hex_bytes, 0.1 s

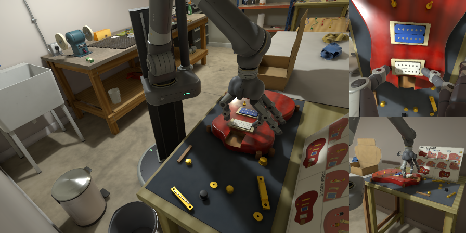R 201 448 574, 0 100 0, 83 0 -56, 82, tips 0 -59 176, 30 124 157, 0 46 178, -30 124 157. Base. Camera 1386, -7 58 81, 99 11 0

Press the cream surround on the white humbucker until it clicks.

80080080080080080088E800815800800800800800800800800800800800800800
